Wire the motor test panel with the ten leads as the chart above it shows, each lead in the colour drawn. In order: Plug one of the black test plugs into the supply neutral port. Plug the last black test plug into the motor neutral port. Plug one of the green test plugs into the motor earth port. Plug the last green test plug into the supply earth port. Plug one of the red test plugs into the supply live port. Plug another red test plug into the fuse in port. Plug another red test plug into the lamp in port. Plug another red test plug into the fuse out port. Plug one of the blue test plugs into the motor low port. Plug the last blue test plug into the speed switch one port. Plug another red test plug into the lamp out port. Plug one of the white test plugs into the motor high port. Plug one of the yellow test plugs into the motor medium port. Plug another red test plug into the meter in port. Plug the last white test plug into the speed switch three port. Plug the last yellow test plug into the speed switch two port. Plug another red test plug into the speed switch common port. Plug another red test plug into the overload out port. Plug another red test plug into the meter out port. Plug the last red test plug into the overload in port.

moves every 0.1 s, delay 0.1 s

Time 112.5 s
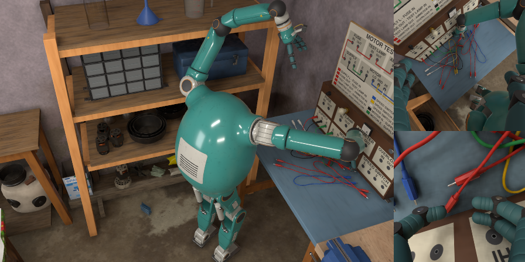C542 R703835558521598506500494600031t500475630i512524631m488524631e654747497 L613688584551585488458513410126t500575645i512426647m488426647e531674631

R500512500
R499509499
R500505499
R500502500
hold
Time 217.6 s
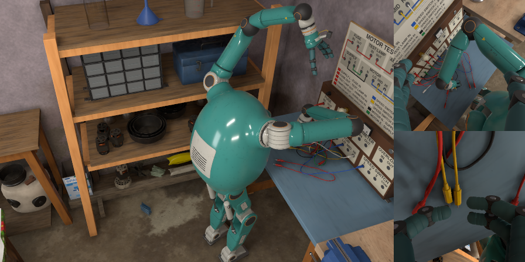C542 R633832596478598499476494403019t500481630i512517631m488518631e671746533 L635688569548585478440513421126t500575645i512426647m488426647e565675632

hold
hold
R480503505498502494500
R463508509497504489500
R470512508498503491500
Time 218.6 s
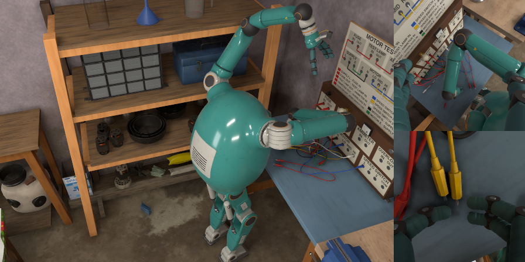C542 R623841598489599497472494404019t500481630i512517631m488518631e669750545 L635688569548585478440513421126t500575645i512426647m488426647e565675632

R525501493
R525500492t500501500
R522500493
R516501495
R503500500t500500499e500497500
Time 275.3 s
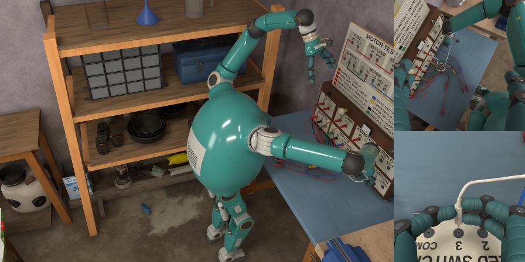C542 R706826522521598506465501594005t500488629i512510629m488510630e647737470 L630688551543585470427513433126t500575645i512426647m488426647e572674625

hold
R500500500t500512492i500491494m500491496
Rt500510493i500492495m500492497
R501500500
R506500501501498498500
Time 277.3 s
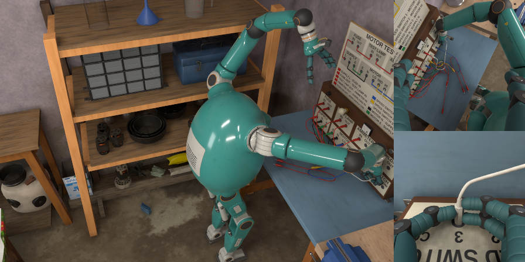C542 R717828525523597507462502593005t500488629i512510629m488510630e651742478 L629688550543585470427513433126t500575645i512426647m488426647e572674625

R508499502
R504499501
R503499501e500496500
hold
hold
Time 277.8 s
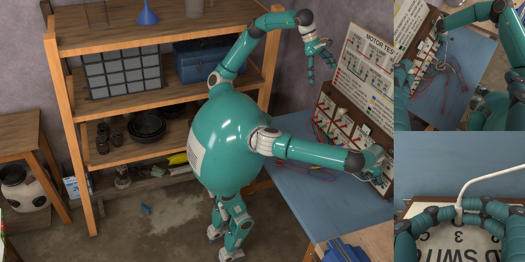C542 R717828525523597508462502593005t500488629i512510629m488510630e651741477 L630688551543585470427513433126t500575645i512426647m488426647e572674625

R504499501
Rt500511493i500492496m500490495
R502500500t500504498i500497499m500496499
R501500500t500499500i500501500m500501500
R501500500t500498500i500502500m500502500
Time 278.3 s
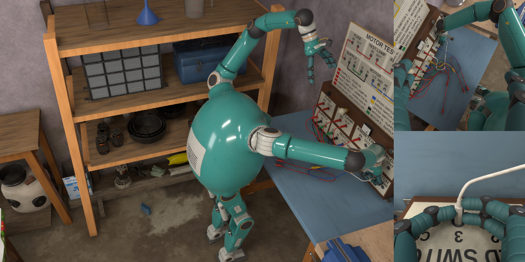C542 R716828525524597508462502593006t500488629i512511629m488510631e651741476 L630688551543585470427513433126t500575645i512426647m488426647e572674625

R500499500t500496500i500503500m500503500
R495494498t500495500i500504500m500504500
R488487496t500495500i500505500m500506500
R478482493t500497500i500503501m500504500
R470480491t500499500i500502501
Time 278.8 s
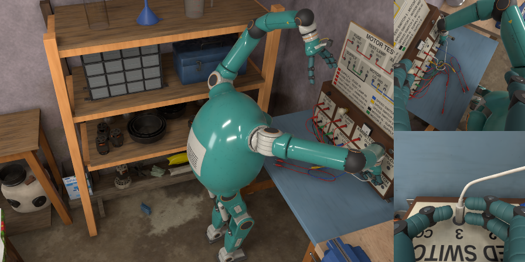C542 R714825525524597508462502593016t500482629i512516630m488515631e649739474 L630688551543585470427513433126t500575645i512426647m488426647e572674625

R465483489
R462486488
R466491489
R474493491
R485497495
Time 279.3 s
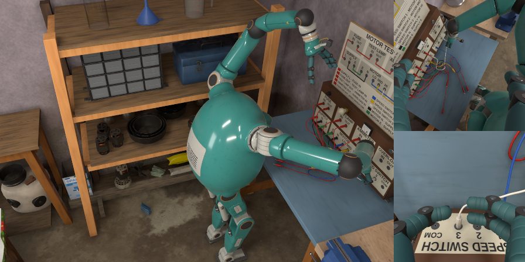C542 R695817519524597508462501593019t500481629i512517630m488517631e637732459 L630688551543585470427513433126t500575645i512426647m488426647e572674625

R495499499
hold
hold
B499500500
B492501500
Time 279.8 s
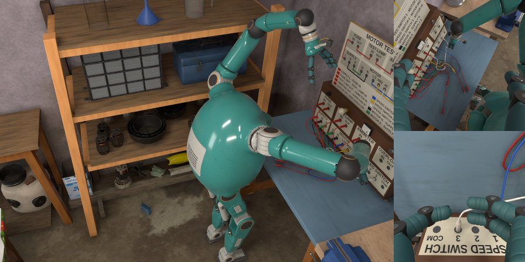C542 R693816518524597508462501593019t500481629i512517630m488517631e636731458 L630688551543585470427513433126t500575645i512426647m488426647e572674625

B482503499
B478504499
B484503499
hold
hold
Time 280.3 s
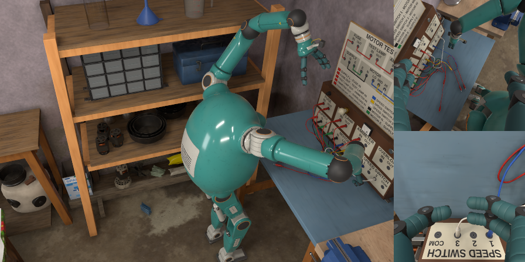C542 R684815515525597508463501593019t500481629i512517630m488517631e628731456 L620687548544585470427514433126t500575645i512426647m488426647e564674623

hold
hold
hold
hold
hold
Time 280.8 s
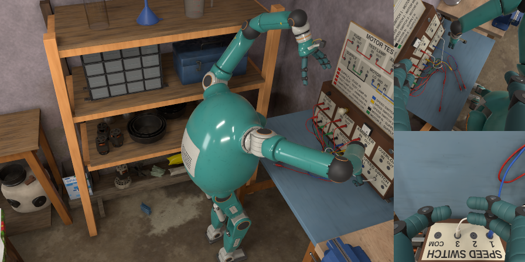C542 R685816516524597508463501593019t500481629i512517630m488517631e629731456 L622688549543585470427513433126t500575645i512426647m488426647e565674623

hold
hold
R493499509
R487500520 L499500500
R481501532
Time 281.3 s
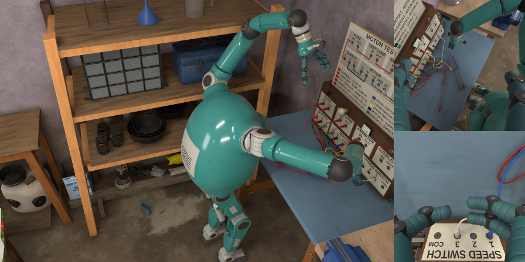C542 R683816518524597508463501593019t500481629i512517630m488517631e630732458 L623688549543585470427513433126t500575645i512426647m488426647e565674624

R477500538500502500500
R477499537500511500500
R481500530500522501500
R486500522500534501500e518500527
R490500516501543501500e517500528
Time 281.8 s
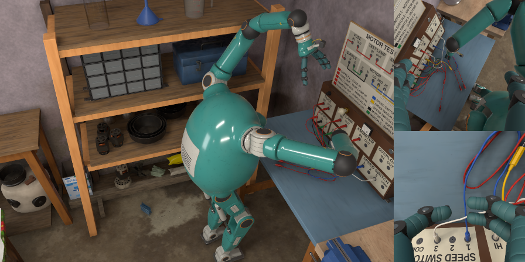C542 R674816534525597504478501598019t500481629i512517630m488517631e637733466 L623688549543585470427513433126t500575645i512426647m488426647e565674624

R493500513501546500500e515502527
R493500513501547500500e514504527
R493499513501547500500e512503527
R493501513501547500500e512504526
R494500512501547500500e510504524
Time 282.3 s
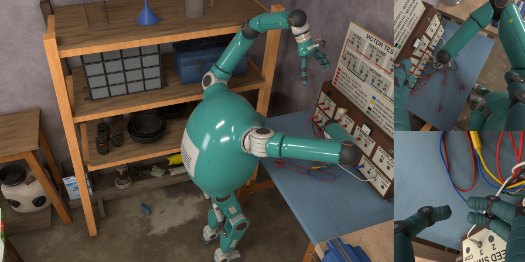C542 R669816542519597485564499577019t500481629i512517630m488517631e646734483 L623688549543585470427513433126t500575645i512426647m488426647e565674624

R494500512501547500500e508504522
R494499512501547499500e506503520
R493501512500547499500e505504518
R493503512500547499500e504505515
R494503512500547499500e503505512
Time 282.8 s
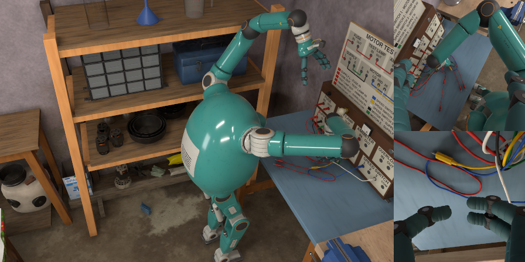C542 R665816549503597477600497501019t500481629i512517630m488517631e649736493 L623688549543585470427513433126t500575645i512426647m488426647e565674624

R494504511500546499500e503505509
R495505510500546499500
R495506510500547498500
R495508509500547498500
R496510507499547499500
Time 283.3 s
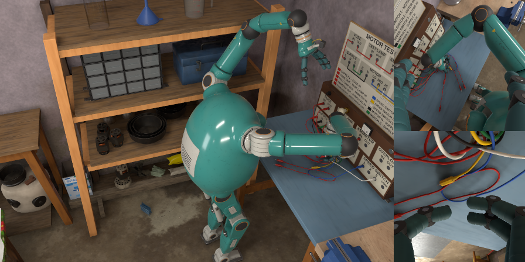C542 R662819554488597481572496430019t500481629i512517630m488517631e650739496 L623688549543585470427513433126t500575645i512426647m488426647e565674624

R497512505499546500500e500504496
R497514504499543499500e499503494
R498517503499538499500e499506494
R499521501500523500500
R500523500500508500500
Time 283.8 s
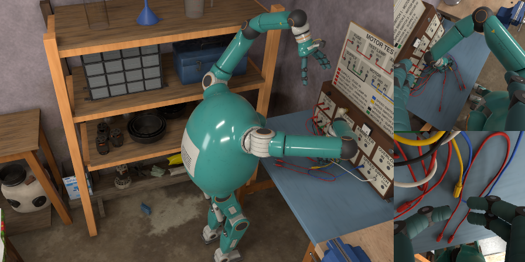C542 R660826557479598494499494400019t500481629i512517630m488517631e650742494 L623688549543585470427513433126t500575645i512426647m488426647e565674624

R500515500
hold
hold
hold
R500501501500502498500e500493502
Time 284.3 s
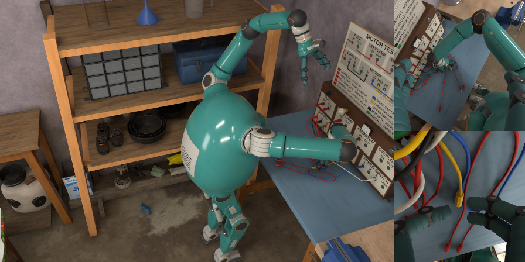C542 R660832557479598495492494400019t500481629i512517630m488517631e650745495 L623688549543585470427513433126t500575645i512426647m488426647e565674624

R501501500499503496500e500487504
R498502502499503495500e500481508 L500500500
R492505506e499467523
R495504504500502497500e496451537
R504500498499505493500e489442544
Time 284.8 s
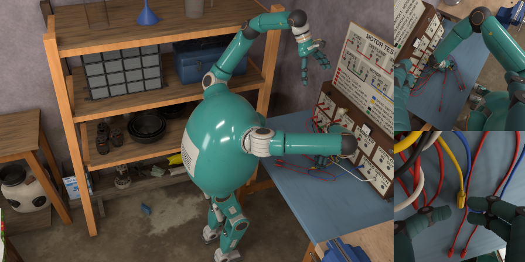C542 R658834559484599496488494401019t500481629i512517630m488517631e650730504 L623688549543585470427513433126t500575645i512426647m488426647e565674623

R507500495498508490500e483445553
R507501496498508489500e480457555
R506505496499505493500e487480537
R504507498e496498515
R502506499e501503504
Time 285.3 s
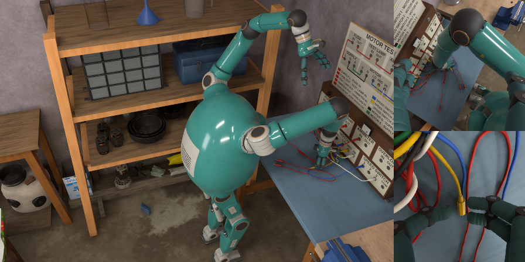C542 R661835557497600495477494403019t500481629i512517630m488517631e643714525 L623688549543585470427513433126t500575645i512426647m488426647e565674624

Re501502501
hold
R500498501500500499500
Rt500500501
hold
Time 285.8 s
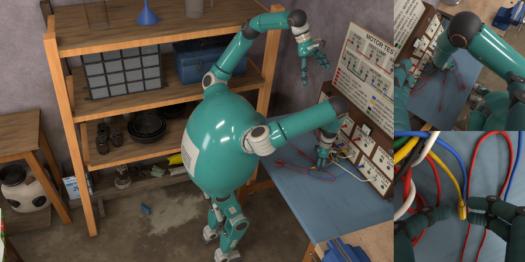C542 R661836557498600495477494403019t500481629i512517630m488517631e643714526 L623688549543585470427513433126t500575645i512426647m488426647e565674624

hold
R499502499500496499500e501501498
R498503498499492498500e501501498
R498503497499490498500t500500499
R499503498500490498500
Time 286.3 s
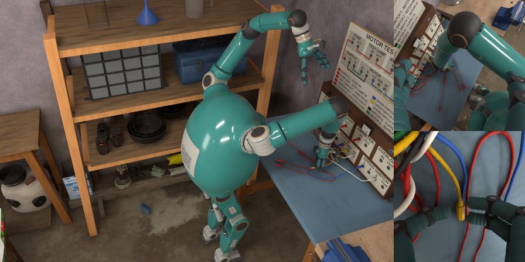C542 R661837556500600494485494401019t500481630i512517630m488517631e643714525 L623688549543585470427513433126t500575645i512426647m488426647e565674624

R500505499
R500505500
R500504500
R500503500
hold
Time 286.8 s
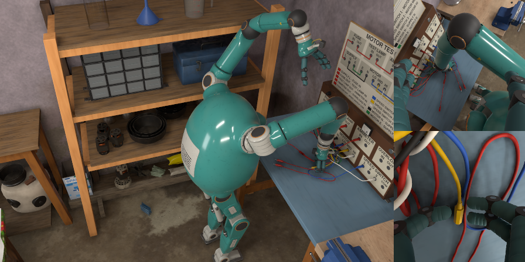C542 R661839556502600494491494401019t500481629i512517630m488517631e644715526 L623688549543585470427513433126t500575645i512426647m488426647e565674624

hold
hold
R499501500500498500500
R499502500500497500500
R499502500
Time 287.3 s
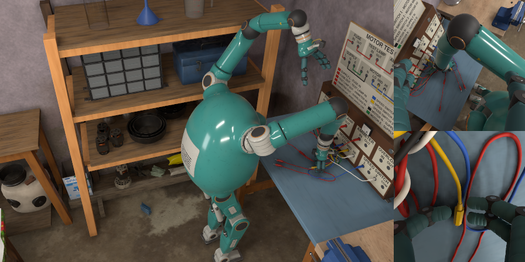C542 R660839556502600494494495400019t500481629i512517630m488517631e644716526 L623688549543585470427513433126t500575645i512426647m488426647e565674624

hold
hold
Rt500504500i500496500m500496500
Rt500505500i500495500m500495500
Ri500495500m500495500
Rt500504500i500495500m500495500
